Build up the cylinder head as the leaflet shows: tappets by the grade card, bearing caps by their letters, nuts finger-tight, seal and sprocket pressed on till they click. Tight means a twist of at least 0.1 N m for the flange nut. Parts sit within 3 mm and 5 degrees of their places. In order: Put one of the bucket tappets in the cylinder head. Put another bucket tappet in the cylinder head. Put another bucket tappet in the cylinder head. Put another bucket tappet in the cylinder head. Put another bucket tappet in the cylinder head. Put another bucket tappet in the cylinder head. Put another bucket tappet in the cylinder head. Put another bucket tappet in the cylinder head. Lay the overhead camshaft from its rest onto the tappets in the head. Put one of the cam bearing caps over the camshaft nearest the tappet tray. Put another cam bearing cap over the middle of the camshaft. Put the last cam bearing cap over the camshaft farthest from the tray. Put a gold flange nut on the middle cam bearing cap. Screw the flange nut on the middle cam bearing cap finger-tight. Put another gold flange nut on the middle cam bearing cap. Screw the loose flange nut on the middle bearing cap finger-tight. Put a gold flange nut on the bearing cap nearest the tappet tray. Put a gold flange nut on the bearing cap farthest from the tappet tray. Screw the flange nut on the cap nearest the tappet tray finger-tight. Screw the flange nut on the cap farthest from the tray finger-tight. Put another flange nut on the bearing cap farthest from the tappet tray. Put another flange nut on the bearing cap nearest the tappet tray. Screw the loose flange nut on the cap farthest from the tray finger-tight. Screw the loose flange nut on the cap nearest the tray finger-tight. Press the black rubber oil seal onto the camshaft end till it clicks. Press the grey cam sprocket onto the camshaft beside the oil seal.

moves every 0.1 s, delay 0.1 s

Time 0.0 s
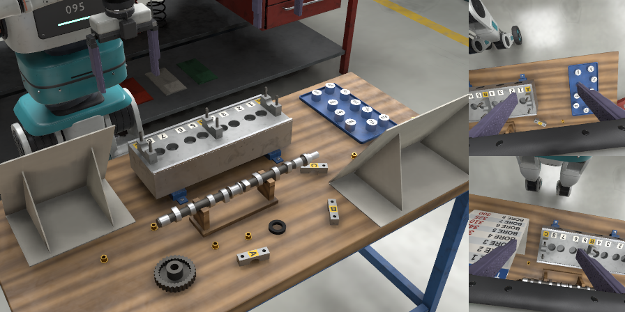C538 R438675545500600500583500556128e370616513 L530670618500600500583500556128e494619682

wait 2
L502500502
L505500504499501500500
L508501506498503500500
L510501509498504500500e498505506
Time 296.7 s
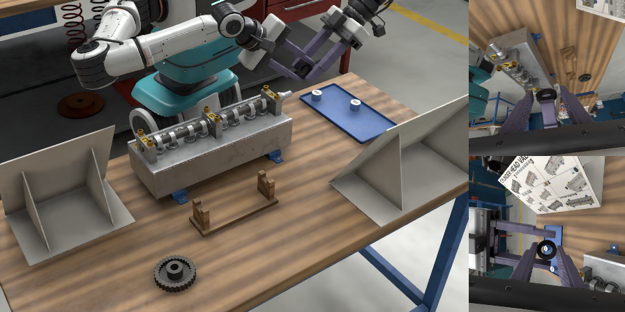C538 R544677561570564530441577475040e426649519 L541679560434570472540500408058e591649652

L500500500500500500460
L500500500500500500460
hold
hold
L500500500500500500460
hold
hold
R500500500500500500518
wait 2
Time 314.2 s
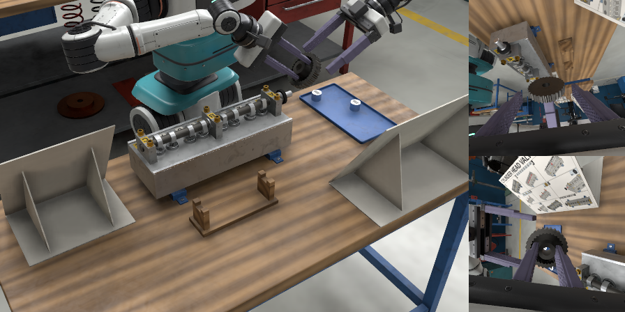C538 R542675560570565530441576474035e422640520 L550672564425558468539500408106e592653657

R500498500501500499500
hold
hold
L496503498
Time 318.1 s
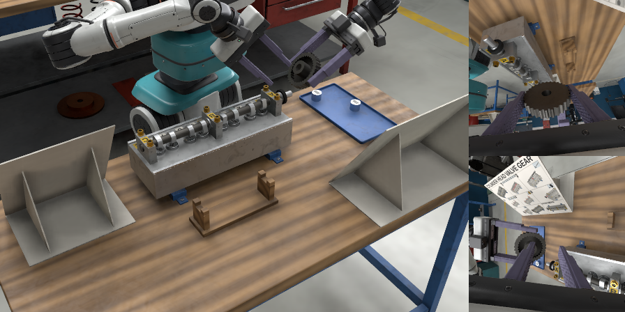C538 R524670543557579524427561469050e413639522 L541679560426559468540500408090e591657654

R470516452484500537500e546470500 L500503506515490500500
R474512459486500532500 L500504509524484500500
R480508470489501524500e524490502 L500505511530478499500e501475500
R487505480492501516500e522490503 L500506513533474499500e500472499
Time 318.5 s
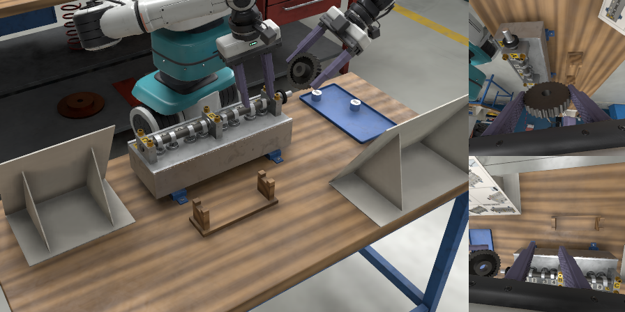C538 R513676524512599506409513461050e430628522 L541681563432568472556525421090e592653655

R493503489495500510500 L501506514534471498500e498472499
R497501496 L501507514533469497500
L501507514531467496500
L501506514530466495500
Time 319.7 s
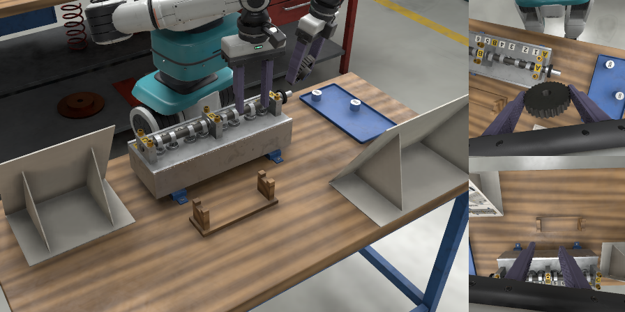C538 R510677520500600500408500461050e437626522 L542691581479598506550505587090e581619648

L501505513513460483500e478477488
L502505513512460482500e476479486
L502505513510460481500e473479486
L502506512507461480500
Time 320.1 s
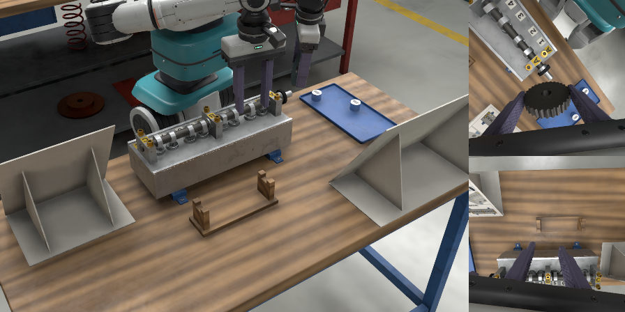C538 R510677520500600500408500461050e437626522 L543694587498598519490481598090e572609643

L500514514505468482500
L498528519503479488500
L498538519501490494500
L499540512e500511490
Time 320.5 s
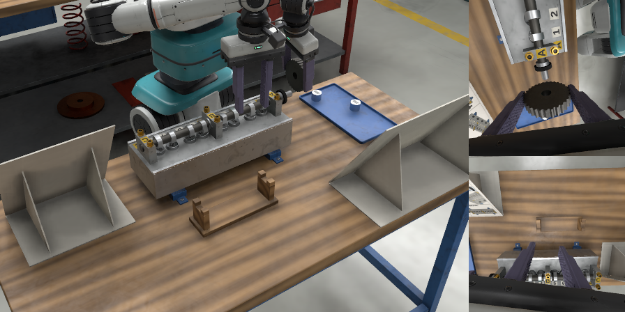C538 R510677520500600500408500461050e437626522 L543704594511596527448482583090e563604637

L499532504500499500500
L499520500
L500510500
L500503500
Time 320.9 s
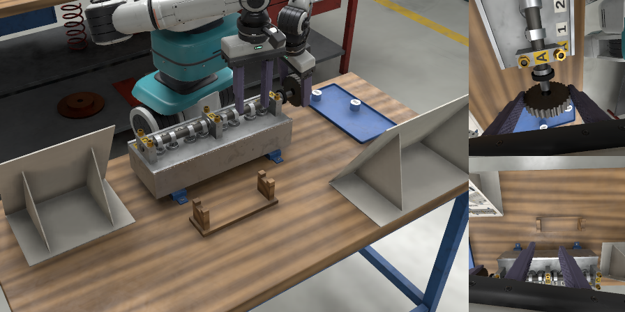C538 R510677520500600500408500461050e436626522 L543716596511596527446483582090e563609633

hold
hold
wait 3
L500497500
hold
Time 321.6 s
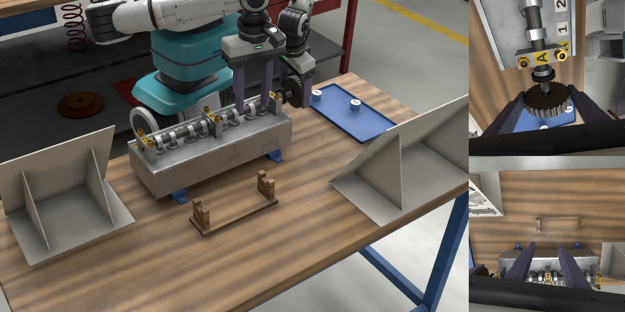C538 R510677520500600500408500461050e437626522 L543717596511596527446483583090e563610633

hold
hold
L499498499
L497498498
L496499498
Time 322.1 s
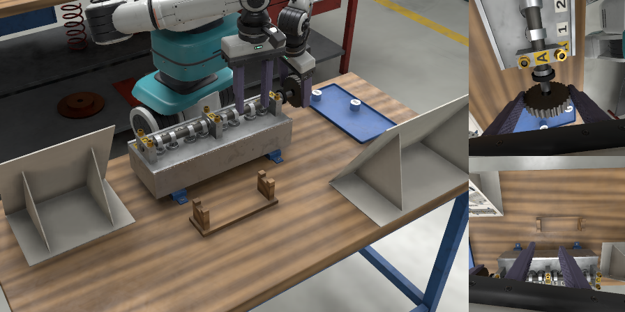C538 R510677520500600500408500461050e437626522 L543716595511596527446483583090e563609633

L495499497
L495498497
L495498497
L493498496
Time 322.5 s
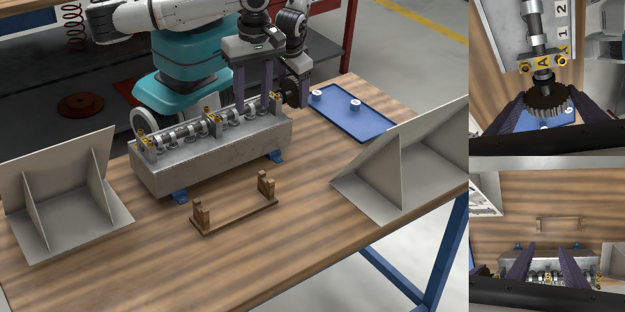C538 R510677520500600500408500461050e437626522 L541717595511596527446483582090e562610632

L493498495
L493497495
L494497496
L495497496
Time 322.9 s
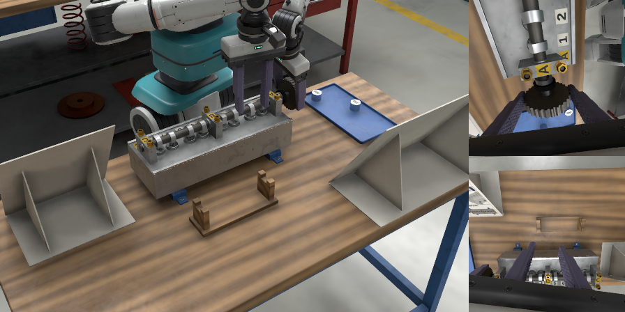C538 R510677520500600500408500461050e436626522 L539717593511596527446483582090e561610630

L495497496
L495497496
L495497496
L496497497
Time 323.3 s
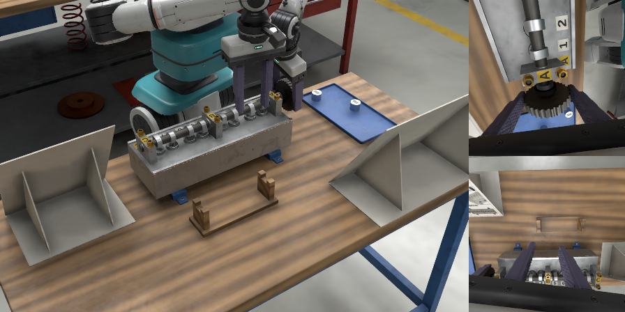C538 R510677520500600500408500461050e436626522 L536717592511596527446483582090e560611629

hold
L499497499500500500500
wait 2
L497497498
L495497496
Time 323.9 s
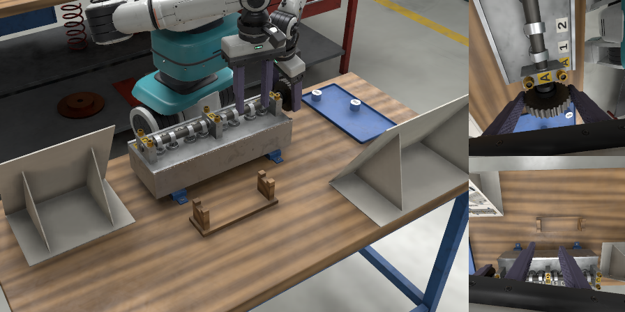C538 R510677520500600500408500461050e437626522 L536717591511596527446483582090e559611628

L493497495
L491497494
L490497493
L489497492
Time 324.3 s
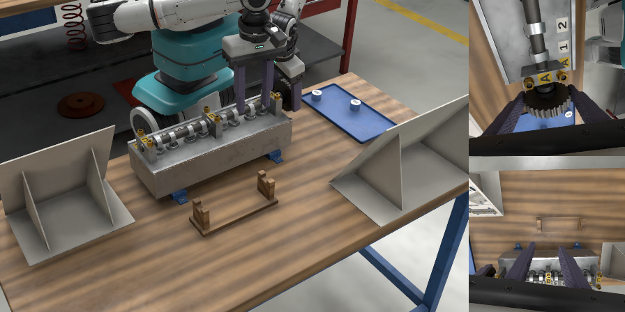C538 R510677521500600500408500461050e437626522 L536717591512595528446482582090e558612627

hold
L489497492
L488497492
hold
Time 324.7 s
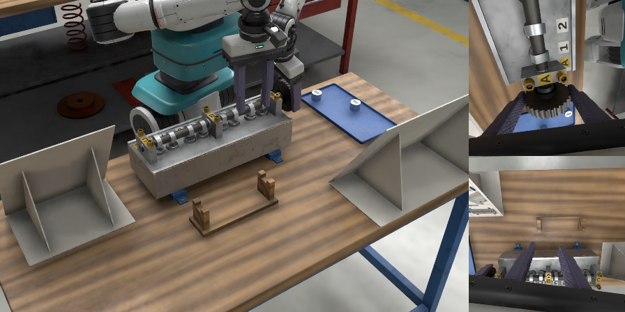C538 R510677521500600500408500461050e437626522 L536717591513595529446482582090e558612627

L487497491
hold
hold
hold
L489497492
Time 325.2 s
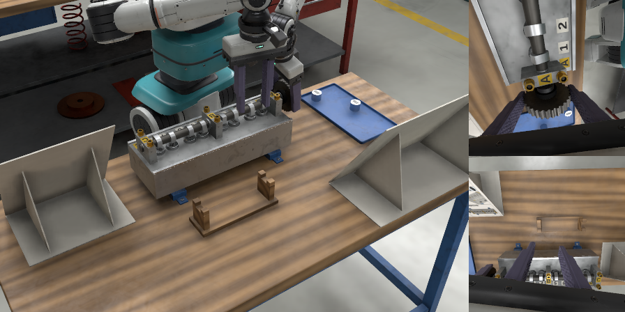C538 R510677521500600500408500461050e437626522 L536717591513595529446482582090e557612626

L491497493
L493497495
L496497497
L498497498
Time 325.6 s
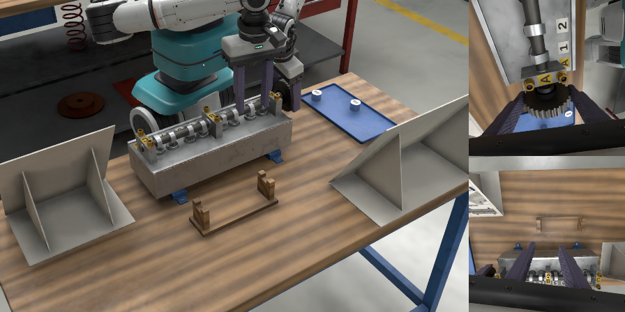C538 R510677520500600500408500461050e436626522 L536717591513595529446482582090e558612627

L501497500
L503497501
L505497502
L505497503
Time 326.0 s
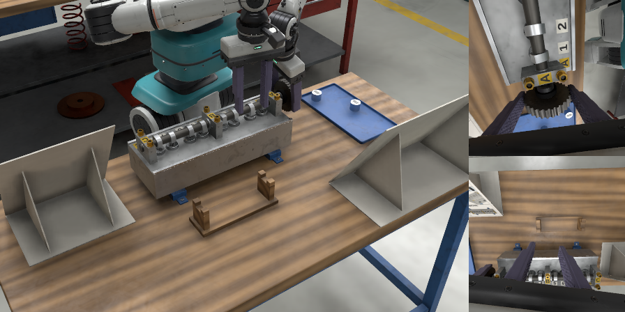C538 R510677520500600500408500461050e436626522 L536717591511596527446483583090e559611628

hold
hold
L501498500
L501497500500500499512
hold
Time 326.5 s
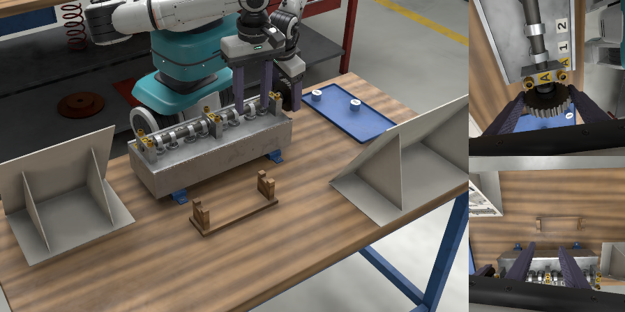C538 R510677520500600500408500461050e436626522 L536717591510596527446483583090e560611629

hold
hold
L500498501501500500500
hold
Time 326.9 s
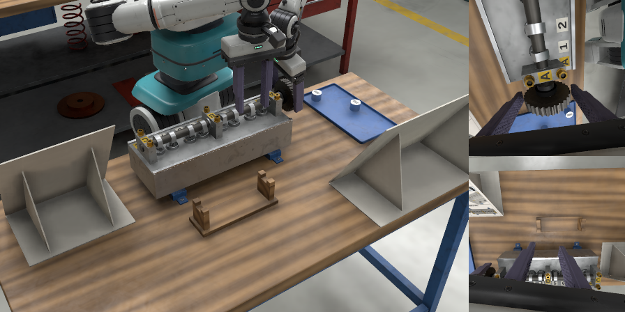C538 R510677520500600500408500461050e437626522 L536716591511596526446483583102e560611629

L500500500
L500494498
L499485497
L498471496499502501500
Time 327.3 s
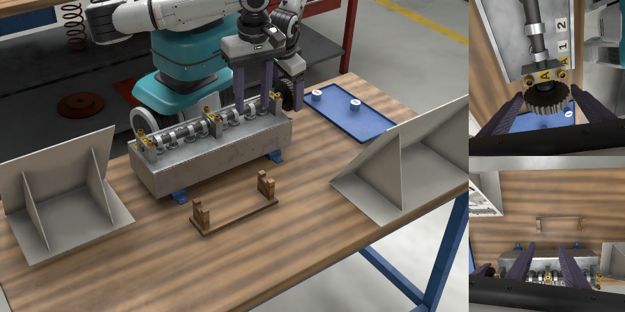C538 R510677520500600500408500461050e437626522 L536715591511596527446482583102e560611629

L498459495497506502500
L499457497492517507500e511479530
L499461499488527511526
L500467500487528510500
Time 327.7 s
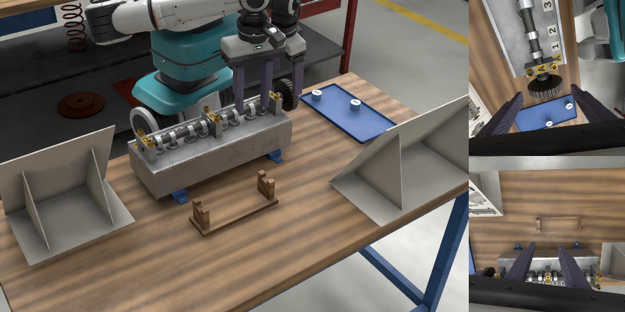C538 R510677520500600500408500461050e436626522 L535699589509598520458485590102e562604637

L500473500489523507500
L500482499493516504500
L500489500496510503500
hold
